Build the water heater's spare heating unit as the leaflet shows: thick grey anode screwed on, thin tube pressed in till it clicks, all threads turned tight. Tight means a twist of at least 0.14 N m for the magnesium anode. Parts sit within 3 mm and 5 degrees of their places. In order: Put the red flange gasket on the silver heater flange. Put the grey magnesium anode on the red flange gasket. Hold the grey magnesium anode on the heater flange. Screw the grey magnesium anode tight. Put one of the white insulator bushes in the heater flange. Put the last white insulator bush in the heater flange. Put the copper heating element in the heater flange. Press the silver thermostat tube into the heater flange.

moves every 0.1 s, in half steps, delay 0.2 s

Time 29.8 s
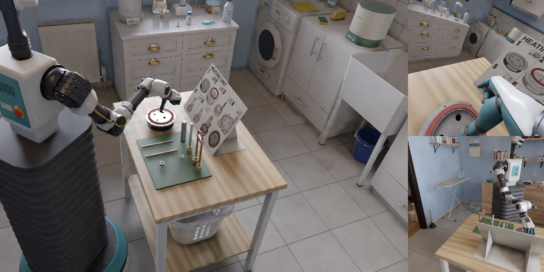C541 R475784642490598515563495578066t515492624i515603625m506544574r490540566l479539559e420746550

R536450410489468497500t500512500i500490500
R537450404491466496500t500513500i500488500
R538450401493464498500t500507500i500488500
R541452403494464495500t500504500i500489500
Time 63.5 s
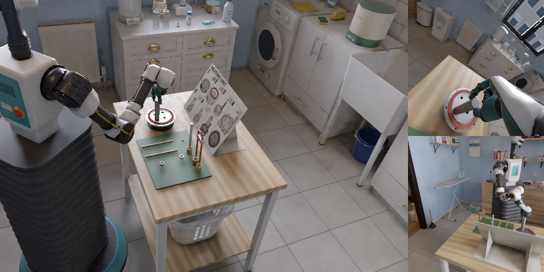C541 R461765622500600500469500595004t504533624i526560626m507545570r490541562l478541556e430748541

Rt511508497i495492496
Rt510509497i495492497
Rt509510497i496491497
Rt504500500i496500500
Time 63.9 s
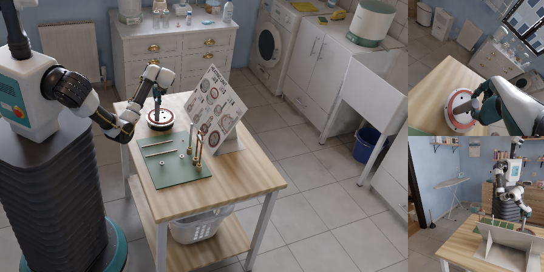C541 R462765622500600500469500595009t510530624i520563626m507545570r490541562l478541556e430748541

Rt502497500i498503500
Rt501495500i499504500
Rt498497500i502503500
Rt493499500i508500500
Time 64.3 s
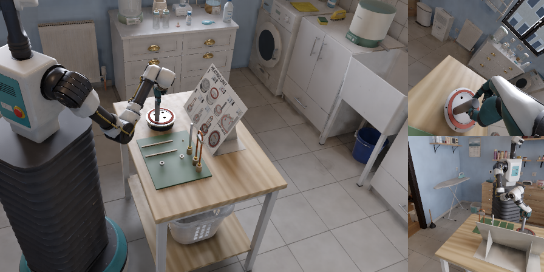C541 R462765622500600500469500595013t514527624i515566626m507545570r490541562l478541556e430748541

R498498501t487504500i513496500
Rt486507500i513493500
Rt492508499i508493499
Rt500509499i501492498
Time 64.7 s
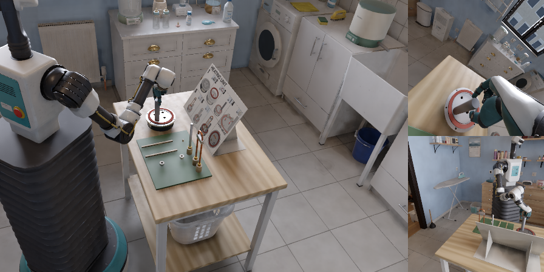C541 R462765622500600500469500595013t505527624i526565626m507545570r490541562l478541556e430748541

Rt506510499i495490498
Rt508510499i494490498
Rt508505500i495493498
Rt508505500i495493498
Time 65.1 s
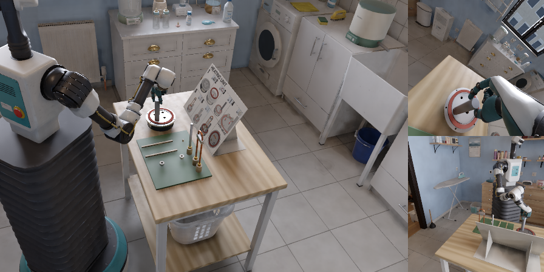C541 R462765622500600500469500595001t501535624i529558625m507545570r490541562l478541556e430748541

Rt509505499i495494497
Rt510505498i494494497
Rt511506498i494494497
Rt511507498i494493497
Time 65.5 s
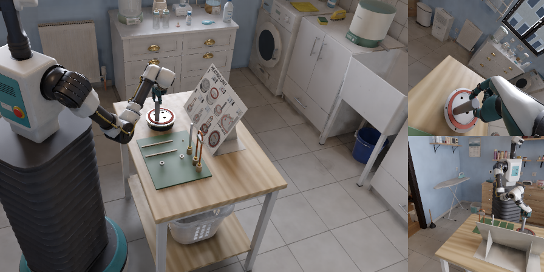C541 R461765622500600500469500595004t503533624i526560626m507545570r490541562l478541556e430748541

Rt511508498i495492497
Ri496491497
Rt508510497
Rt503498500i497501500
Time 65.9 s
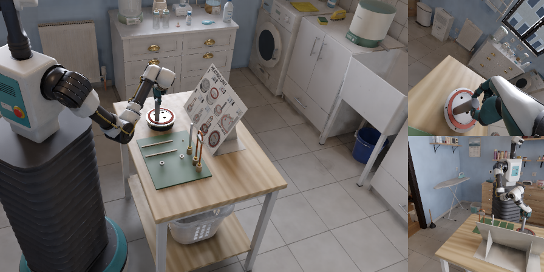C541 R462765622500600500469500595009t511530624i518564626m507545570r490541562l478541556e430748541

Rt502496500i499504500
Rt500496500i500504500
Rt495498500i505502500
Rt489502500i511498500
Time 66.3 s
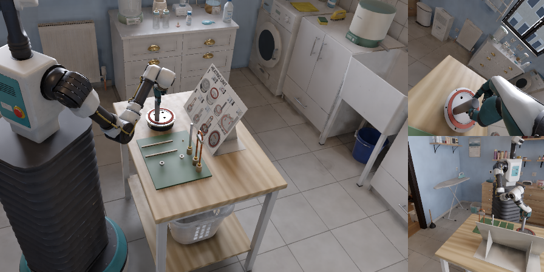C541 R462765622500600500469500595014t514527624i515566626m507545570r490541562l478541556e430748541

Rt486506500i514494500
Rt489508499i510493499
Rt496508499i503493499
Rt504509499i497491498
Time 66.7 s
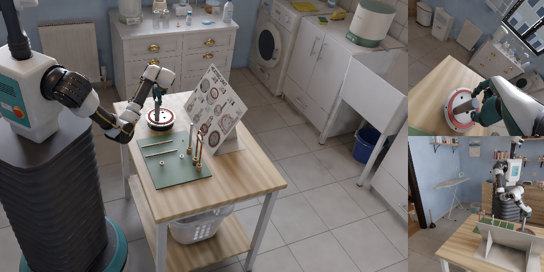C541 R462765622500600500469500595011t502529625i528564626m507545570r490541562l478541556e430748541

Rt508510499i494490498
Rt509506500i495492498
hold
Rt509505499i495493497
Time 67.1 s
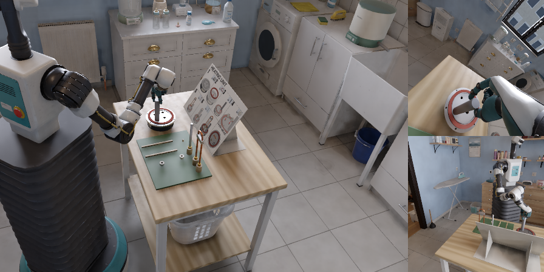C541 R462765622500600500469500595001t501536624i528558625m507545570r490541562l478541556e430748541

Rt510505499i495494497
Rt511505498i494494497
Rt511506498i494493497
Rt511507497i494492497
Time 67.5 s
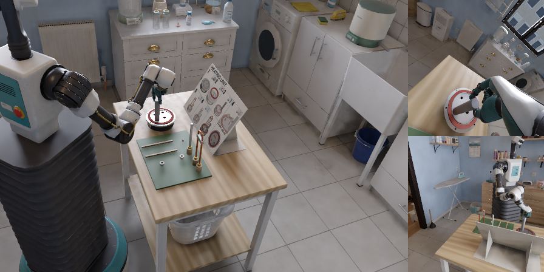C541 R462765622500600500469500595005t504533624i525561625m507545570r490541562l478541556e430748541

Rt510508497i494491497
Rt509509497
Rt504499500i497501500
Rt502497500i499504500
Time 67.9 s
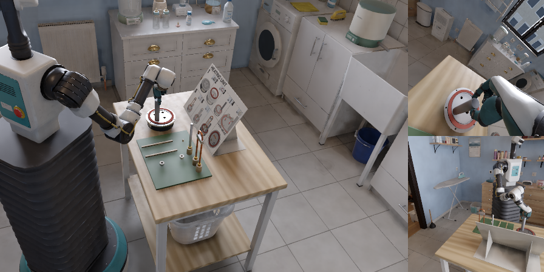C541 R462765622500600500469500595010t512529624i517563625m507545570r490541562l478541556e430748541

Rt501496500i500505500
Rt497497500i503503500
Rt491500500i509500500
Rt486505500i513495500
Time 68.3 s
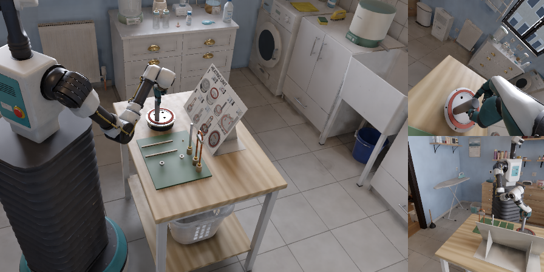C541 R462765622500600500469500595016t514526624i515568625m507545570r490541562l478541556e430748541

Rt487508500i513493500
Rt494508500i507492500
Rt502509500i500491499
Rt507510499i494490497
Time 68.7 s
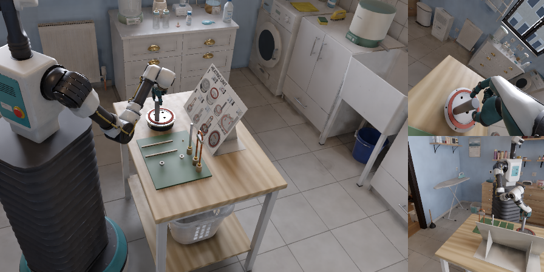C541 R462765622500600500469500595007t499532624i531562626m507545570r490541562l478541556e430748541

Rt508509499i494490497
Rt508505500i495493498
Rt509505500i495493498
Rt509504499i494494497
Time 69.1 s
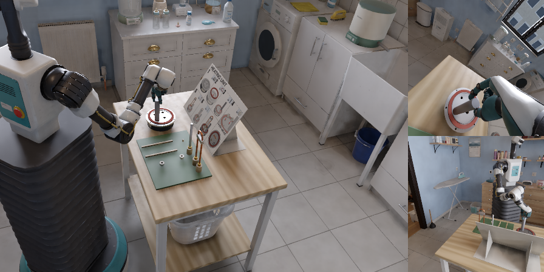C541 R462765622500600500469500595001t501536624i528558625m507545570r490541562l478541556e430748541

Rt510505498i494494497
Rt511506498i494493497
Rt511507498i494492497
Rt511508497i495492497
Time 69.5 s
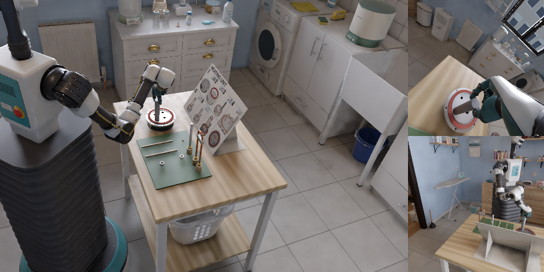C541 R462765622500600500469500595006t505532624i524562626m507545570r490541562l478541556e430748541

Ri496491497
hold
Rt503498500i498502500
Rt501496500i499505500
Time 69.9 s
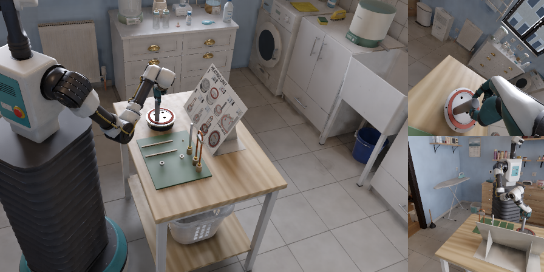C541 R462765622500600500469500595010t513529624i517564626m507545570r490541562l478541556e430748541

Rt499496500i501504500
Rt493498500i506502500
Rt488503500i512497500
Rt486507500i513494500
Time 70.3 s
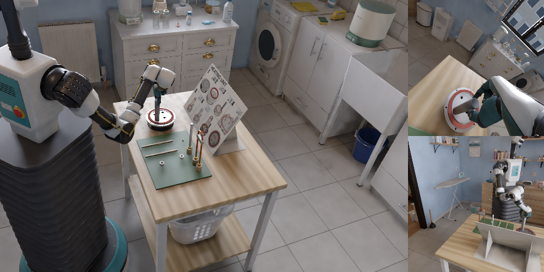C541 R462765622500600500469500595016t514525624i516568626m507545570r490541562l478541556e430748541

Rt491508499i509492499
Rt498509500i502492499
Rt505510499i496491498
Rt508510499i494490497
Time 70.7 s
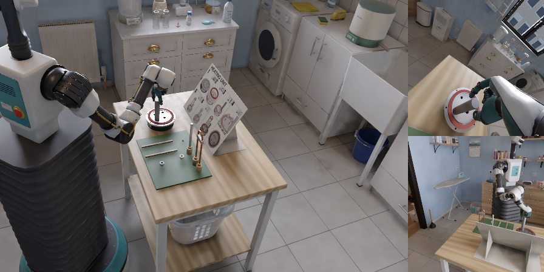C541 R462765622500600500469500595006t499532624i531561625m507545570r490541562l478541556e430748541

Rt509505500i495492498
Ri495493498
Rt509504499
Rt509505498i494493497
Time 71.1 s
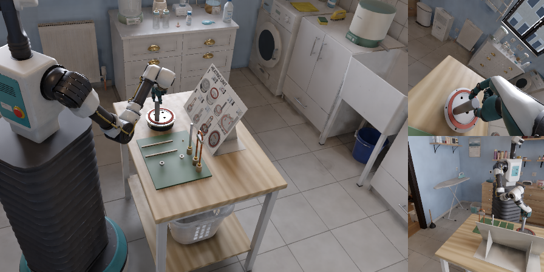C541 R462765622500600500469500595002t502535624i528559626m507545570r490541562l478541556e430748541

Rt510506498i494493497
Rt511507498i494493497
Rt511508498i494492497
Rt510509497i495491497
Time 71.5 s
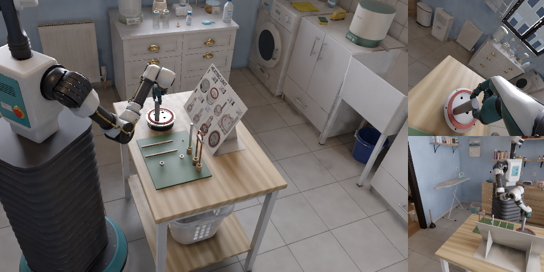C541 R462765622500600500469500595007t506531624i523562626m507545570r490541562l478541556e430748541

Rt509510497
Rt504499499i498501499
Rt501496500i499504500
Rt500496500i500505500
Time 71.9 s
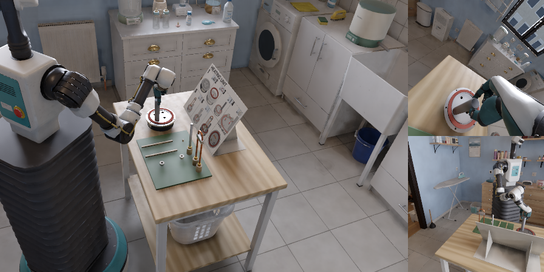C541 R462765622500600500469500595010t514529624i516564626m507545570r490541562l478541556e430748541

Rt496497500i504503500
Rt490501500i510499500
Rt486505500i513495500
Rt488508500i512493500
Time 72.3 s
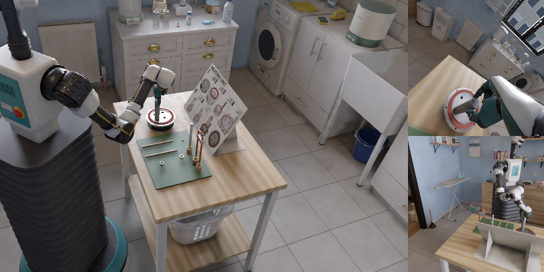C541 R462765622500600500469500595017t512525624i518568625m507545570r490541562l478541556e430748541

Rt495508499i505492499
Rt503510499i498491498
Rt508510499i494489498
Rt509506500
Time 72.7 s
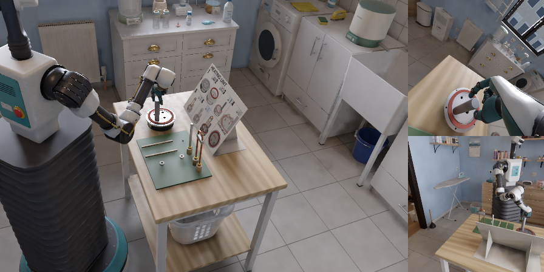C541 R462765622500600500469500595004t499533624i531560625m507545570r490541562l478541556e430748541

Ri495493498
R498498499t508505499
Rt509505499i494494497
Rt510506498i494494497
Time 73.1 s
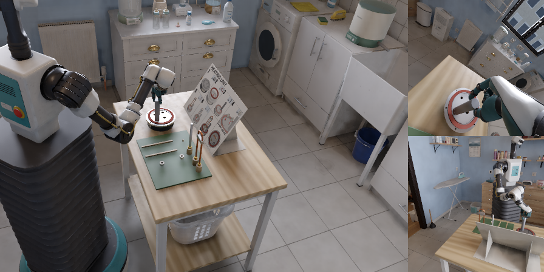C541 R462765622500600500469500595003t503534624i527559626m507545570r490541562l478541556e430748541

Rt511506498i494493497
Rt511507498i494492497
Rt511508498i495492497
Ri496491497
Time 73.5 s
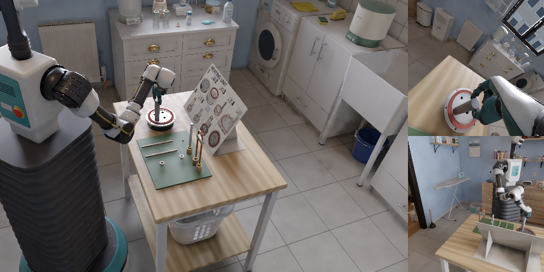C541 R462765622500600500469500595008t507531624i522562626m507545570r490541562l478541556e430748541

Rt504500500i497500500
Rt503497500i499503500
Rt502496499i500504499
Rt499497499i502503499
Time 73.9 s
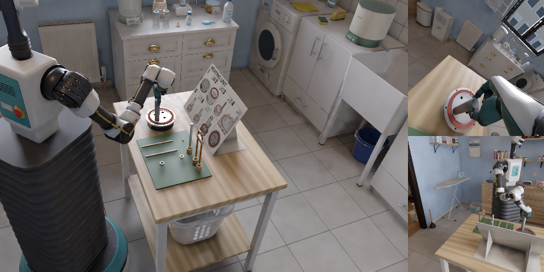C541 R462765622500600500469500595011t513528625i515565626m507545570r490541562l478541556e430748541

Rt492499500i507501500
Rt487503500i512497500
Rt486507500i513493500
Rt492508500i508492500
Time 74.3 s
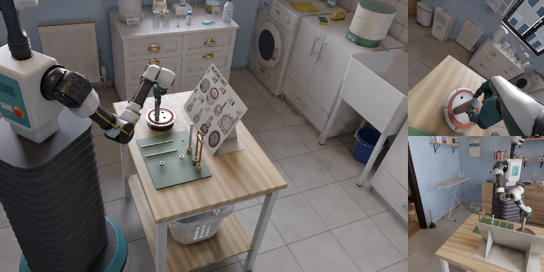C541 R462765622500600500469500595016t510525624i520568625m507545570r490541562l478541556e430748541

Rt500509499i501492499
Rt506510499i495490498
Rt508510499i494490498
Rt508505500i495493498
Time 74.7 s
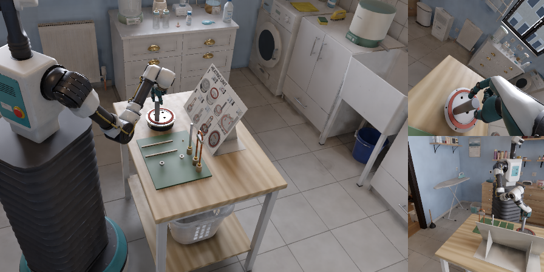C541 R462765622500600500469500595002t501535624i530559625m507545570r490541562l478541556e430748541

Rt508505500
Rt509505499i495494497
Rt510505498i494494497
Rt511506498i494494497
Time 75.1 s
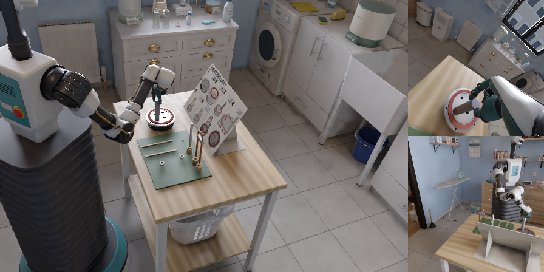C541 R461765622500600500469500595003t503534624i527559626m507545570r490541562l478541556e430748541

Rt511507498i494493497
Rt511508498i495492497
Ri495491497
Rt508510497
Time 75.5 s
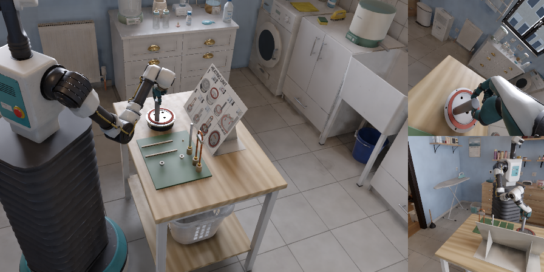C541 R462765622500600500469500595009t509530624i521563626m507545570r490541562l478541556e430748541

Rt503498500i497501500
Rt502496500i499504500
Rt500496500i501504500
Rt495498500i505502500
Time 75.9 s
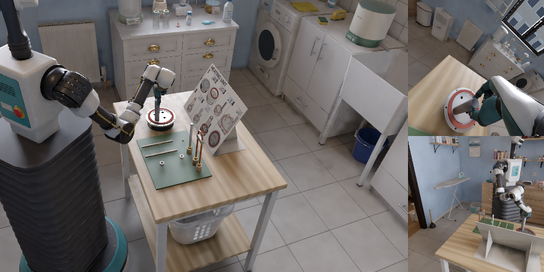C541 R462765622500600500469500595012t514528624i515565626m507545570r490541562l478541556e430748541

Rt489502500i511499500
Rt486506500i514494500
Rt489508499i510493499
Rt496508499i503492499
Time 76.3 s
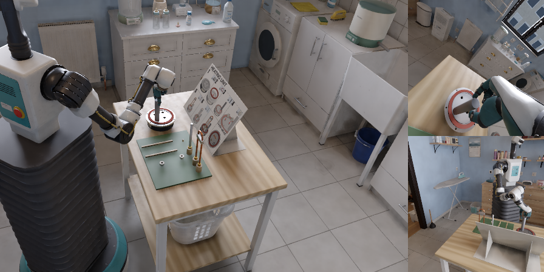C541 R462765622500600500469500595015t507526625i523567626m507545570r490541562l478541556e430748541

Rt504509499i497491498
Rt508510499i494490498
Rt509506500i495492498
Ri496493498
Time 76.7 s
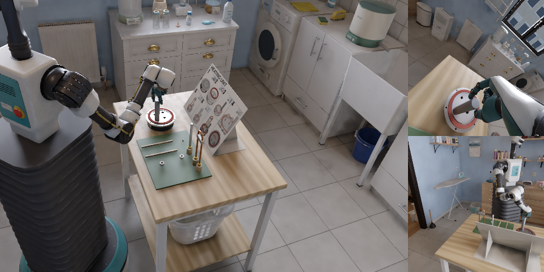C541 R462765622500600500469500595001t501535624i529558625m507545570r490541562l478541556e430748541

Rt509505499i496494497
Rt510505499i495494497
Rt511505498i494494497
Rt511506498i493493497
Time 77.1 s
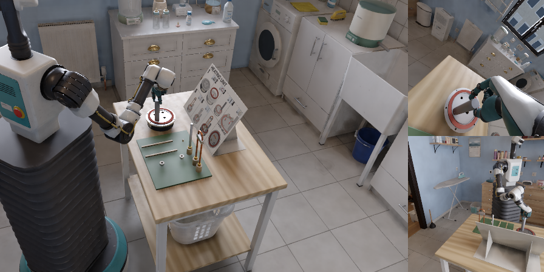C541 R462765622500600500469500595003t503534624i527560625m507545570r490541562l478541556e430748541

Rt511507497i494492497
Rt510508497i495491497
Rt509510497i497491497
Rt504500500i497501500
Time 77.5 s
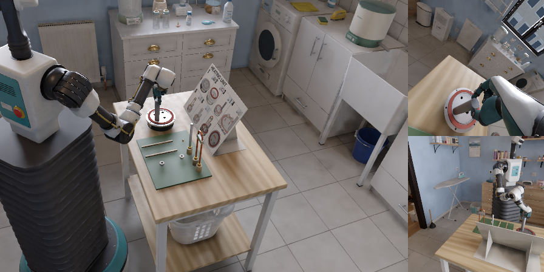C541 R462765622500600500469500595009t510530624i519563625m507545570r490541562l478541556e430748541

Rt503497500i499504500
Rt501496500i499504500
Rt498497500i503503500
Rt491500500i509500500
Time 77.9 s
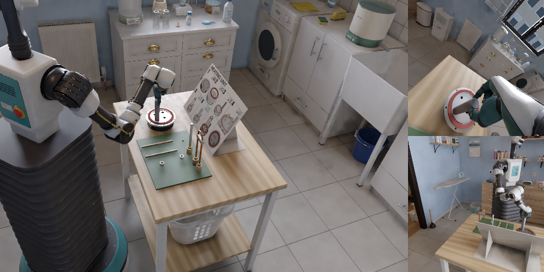C541 R462765622500600500469500595014t514527624i515566625m507545570r490541562l478541556e430748541

Rt486504500i513496500
Rt486507500i512493500
Rt493508500i506492500
Rt502509500i500491499
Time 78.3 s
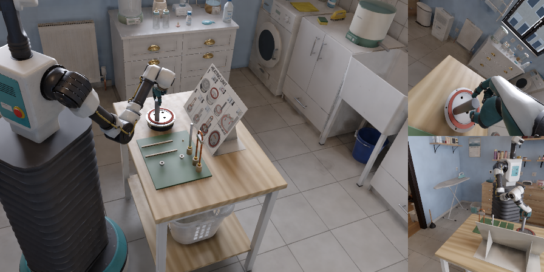C541 R462765622500600500469500595011t501528624i528564626m507545570r490541562l478541556e430748541

Rt508511499i495490498
Rt508510499i494490497
Rt508505500i495493498
Ri495493497
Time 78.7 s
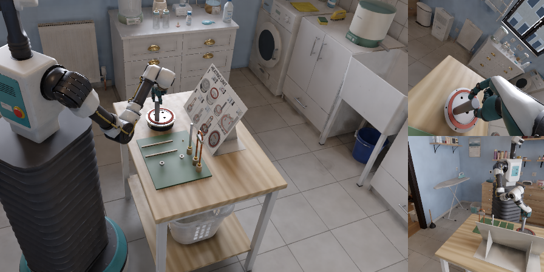C541 R462765622500600500469500595001t502536624i529558626m507545570r490541562l478541556e430748541

Rt510505499i495494497
Rt509504498i494494497
Rt510505498i494494497
Rt511506497i494493497
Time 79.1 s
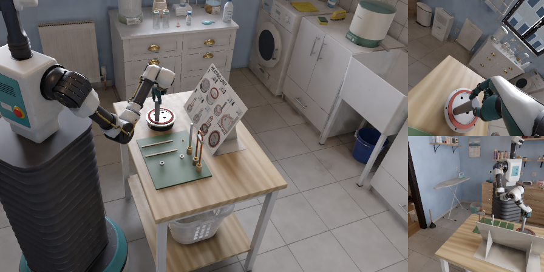C541 R461765622500600500469500595004t504534624i525560626m507545570r490541562l478541556e430748541

Rt510508497i495492497
Rt509509497i496491497
hold
Rt502498500i498502500
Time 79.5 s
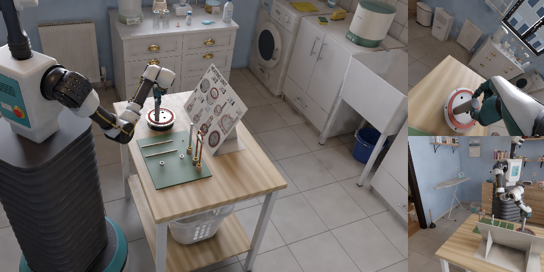C541 R462765622500600500469500595010t512529624i518564626m507545570r490541562l478541556e430748541

Rt501496500i499505500
Rt499496500i501504500
Rt493498500i506502500
Rt488503500i512497500
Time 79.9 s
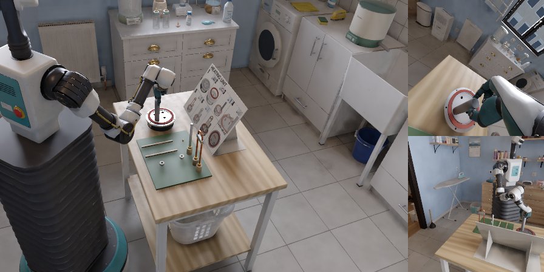C541 R462765622500600500469500595015t515526624i515567625m507545570r490541562l478541556e430748541

Rt486507500i514494500
R498498499t490508500i509492500
Rt498509499i502492499
Rt506510499i496490498
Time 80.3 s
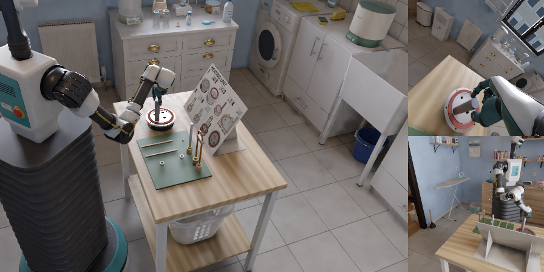C541 R462765622500600500469500595010t501529624i529564626m507545570r490541562l478541556e430748541

Rt509510499i494490497
Rt509505500i495492498
Ri495493498
Rt509504499i495493497
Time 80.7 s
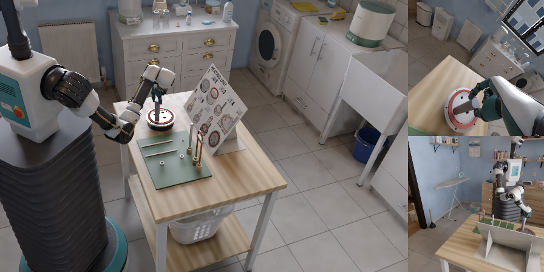C541 R462765622500600500469500595001t502536624i528558625m507545570r490541562l478541556e430748541

Rt509505499i494493497
Rt510505498i493493497
Rt511506498
Rt511508497i494492497
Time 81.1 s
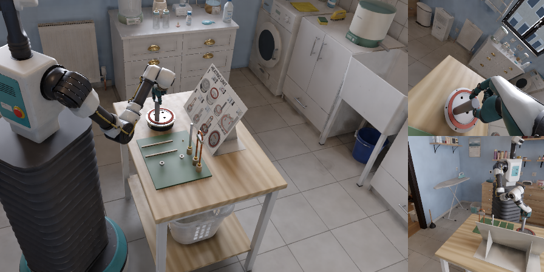C541 R462765622500600500469500595005t505533624i525561626m507545570r490541562l478541556e430748541

Rt510509497i496491497
Ri497491497
Rt503499500i497501500
Rt502496500i499504500
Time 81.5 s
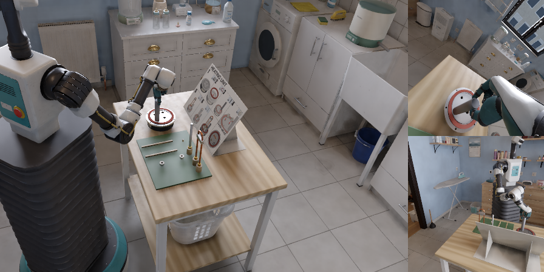C541 R462765622500600500469500595010t513529624i517564626m507545570r490541562l478541556e430748541

Rt501496500i500504500
Rt496497500i504502500
Rt490501500i510499500
Rt486505500i514495500
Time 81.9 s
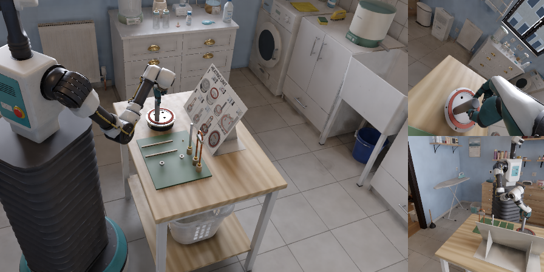C541 R462765622500600500469500595016t515526624i516567626m507545570r490541562l478541556e430748541

Rt488507499i512493499
Rt495508500i505492499
Rt503509499i498491498
Rt508511500i494490498
